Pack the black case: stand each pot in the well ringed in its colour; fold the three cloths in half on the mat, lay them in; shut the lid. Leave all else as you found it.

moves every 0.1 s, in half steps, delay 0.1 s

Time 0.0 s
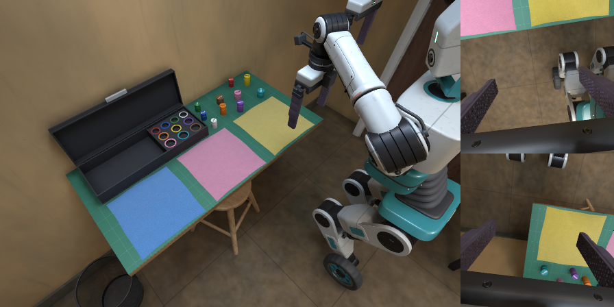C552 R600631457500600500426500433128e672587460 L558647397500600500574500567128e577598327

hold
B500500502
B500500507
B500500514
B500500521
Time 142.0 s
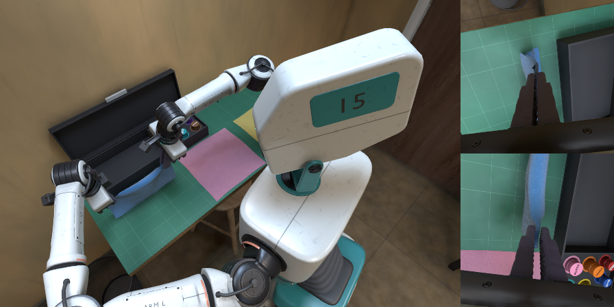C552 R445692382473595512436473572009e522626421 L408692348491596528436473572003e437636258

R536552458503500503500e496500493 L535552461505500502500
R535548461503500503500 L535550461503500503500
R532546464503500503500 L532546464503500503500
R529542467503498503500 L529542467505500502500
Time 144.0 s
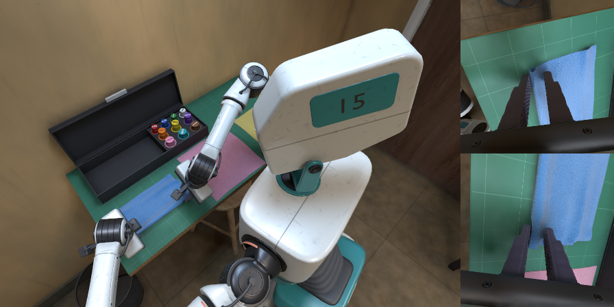C552 R460712364467593519438464570022e517628415 L423712331486593535438464570022e447650233

R489472512481500481500 L489472512480500484500
R474484528480502479500 L476482527475500483500
R460498537480502477500 L467496541475500481500
R462516538480500479500 L470516542477500482500
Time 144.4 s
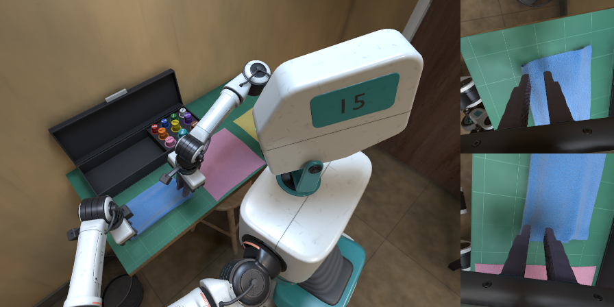C552 R458707367479598507435481574022e519630420 L420707333496598521435481574022e440642246

R470528529484500484500 L473528532481500487500
R483532518490500491500 L483532518487500494500
R492530507496500493500 L490530508493500498500
R497522503 L497522503
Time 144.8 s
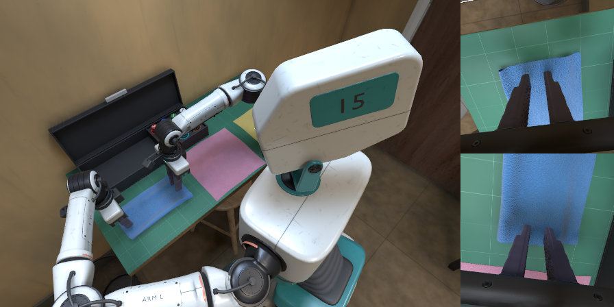C552 R451711373492600495434498575022e517639421 L415711340506600508434498575022e434640264

R498514501 L500514500
R501508497 L501506497
R504502494 L502504495
R506502492 L506504492
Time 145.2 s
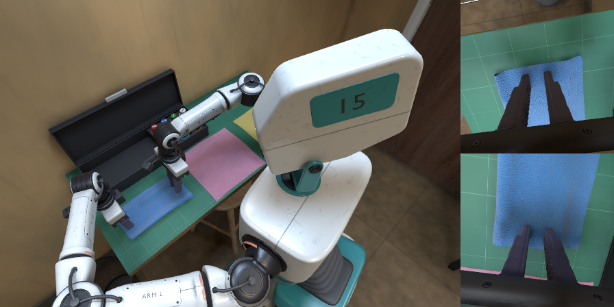C552 R451715374494600494434500575022e517641420 L415715341506600506434500575022e434641266

R509502490 L509502489
R511502488 L511502488
R511502488 L511502488
R511502488 L511502488
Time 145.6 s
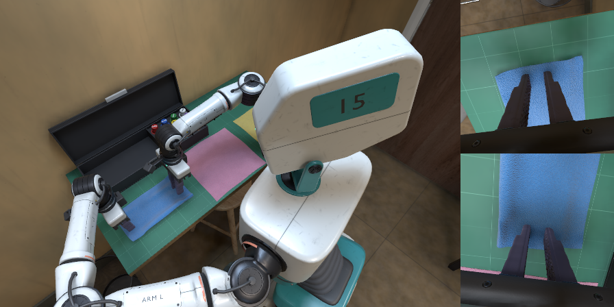C552 R452715372493600494434500575022e517641421 L416715339506600506434500575021e434641263

R509502490 L509502489
R506502494 L506502494
hold
hold
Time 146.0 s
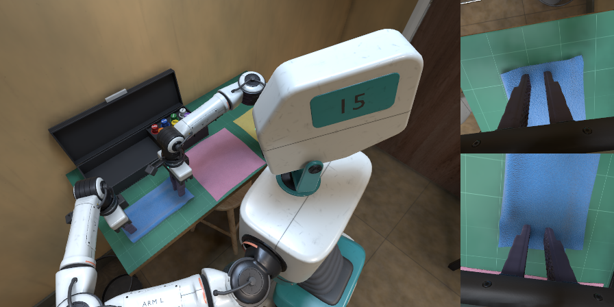C552 R454715370493600494434500575022e517640421 L418715337506600506434500575021e435642261

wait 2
R504502494 L503502497
R508502491 L506502494
R511502488 L509502489
R511502488 L509502489
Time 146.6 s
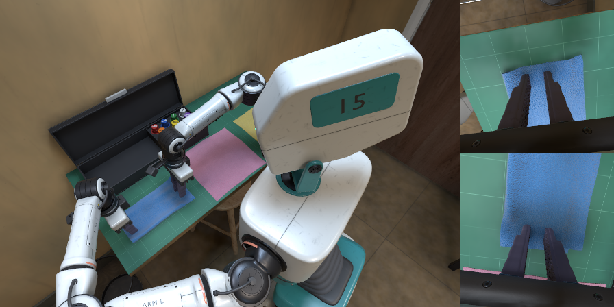C552 R455715369493600494434500575022e517640421 L419715336506600506434500575021e435642260

R513502487 L509502489
R512502485 L509502489
R511502488 L507502489
R509502489 L506502492
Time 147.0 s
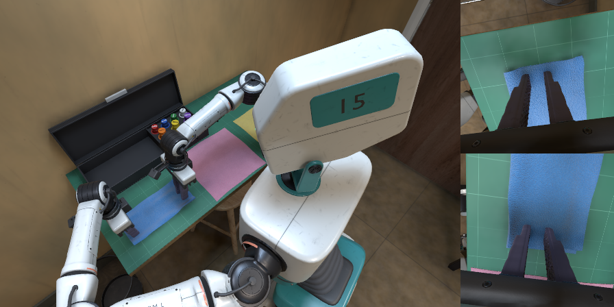C552 R457715367493600494434500575022e517640421 L421715334506600506434500575021e436642258

R506496494 L504496494
R503488497 L501490497e502490499
R500474500 L500474500
R498460501 L501458502
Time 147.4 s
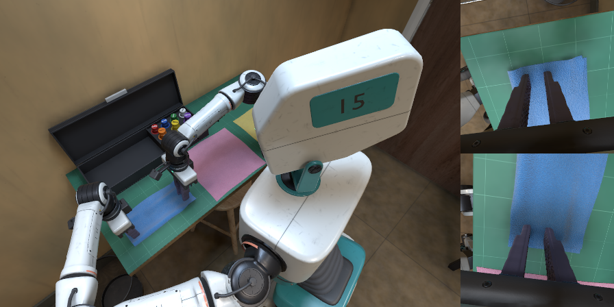C552 R458713365494600494434500575022e517639420 L421713333506600506434500575022e436642256

R500446500 L501446502
R500440500 L498440501
R500460500 L500460500
hold
